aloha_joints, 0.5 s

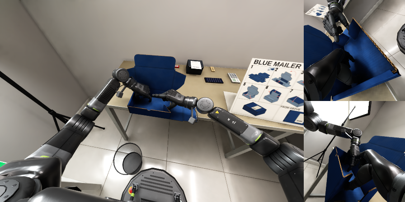R joints 56 36 -65 98 -63 22 122, 495 36 868, 19 67 -72, 23 68 69, 70, tips 15 -11 123, 15 105 124, 6 44 75, -10 40 66, -22 40 59. L joints 52 28 -32 85 73 -87 -60, 538 144 817, 15 0 -99, -2 100 0, 32, tips 14 -15 124, 15 -81 125, 6 -44 71, -10 -40 63, -21 -39 57. Torso joints 227. Base. Head 10 43. Camera 122 14 1311, 64 13 -76, 17 -98 -2
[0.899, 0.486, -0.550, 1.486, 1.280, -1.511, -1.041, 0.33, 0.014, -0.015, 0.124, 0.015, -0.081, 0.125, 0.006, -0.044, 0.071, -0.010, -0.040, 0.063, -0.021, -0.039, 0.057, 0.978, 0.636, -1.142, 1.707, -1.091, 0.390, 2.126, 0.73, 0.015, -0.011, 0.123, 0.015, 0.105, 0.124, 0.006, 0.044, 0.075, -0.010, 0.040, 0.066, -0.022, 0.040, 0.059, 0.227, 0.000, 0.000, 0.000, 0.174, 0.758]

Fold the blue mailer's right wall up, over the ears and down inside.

[0.886, 0.484, -0.556, 1.469, 1.274, -1.502, -1.056, 0.36, 0.015, -0.012, 0.125, 0.016, -0.080, 0.125, 0.006, -0.044, 0.068, -0.010, -0.041, 0.061, -0.020, -0.040, 0.054, 0.913, 0.713, -1.026, 1.693, -0.982, 0.507, 2.006, 0.74, 0.016, -0.012, 0.123, 0.015, 0.105, 0.124, 0.006, 0.044, 0.074, -0.010, 0.040, 0.066, -0.021, 0.040, 0.059, 0.226, 0.000, 0.000, 0.000, 0.176, 0.758]
